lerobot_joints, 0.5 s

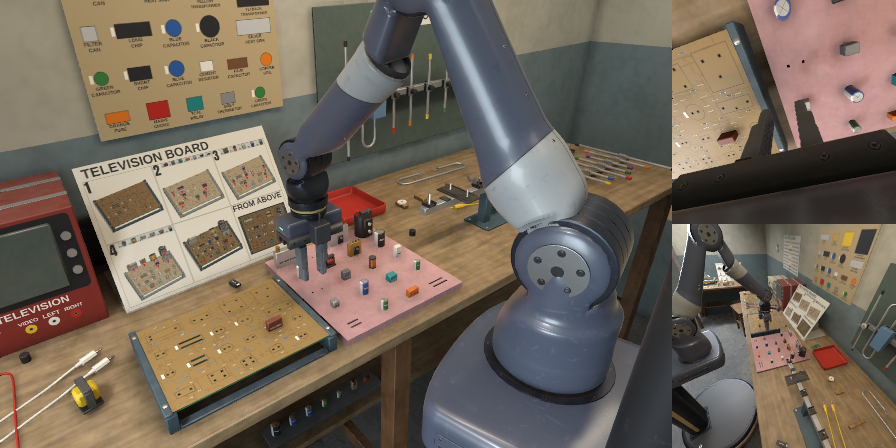R joints -1 39 97 1 44 17, 476 13 80, 0 1 -100, -28 -96 -1, 28. Torso joints 525. Base. Camera -31 540 564, 57 -67 -47, -78 -63 -4
{"j1.pos": -1.5, "j2.pos": 38.9, "j3.pos": 97.4, "j4.pos": 0.8, "j5.pos": 43.5, "j6.pos": 17.3, "grip.pos": 25, "t1.pos": 524.7, "forward.pos": 0.0, "left.pos": 0.0, "turn_left.pos": 0.0}

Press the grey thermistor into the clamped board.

{"j1.pos": 11.5, "j2.pos": 43.6, "j3.pos": 95.0, "j4.pos": 0.3, "j5.pos": 41.3, "j6.pos": 4.6, "grip.pos": 25, "t1.pos": 524.7, "forward.pos": 0.0, "left.pos": 0.0, "turn_left.pos": 0.0}
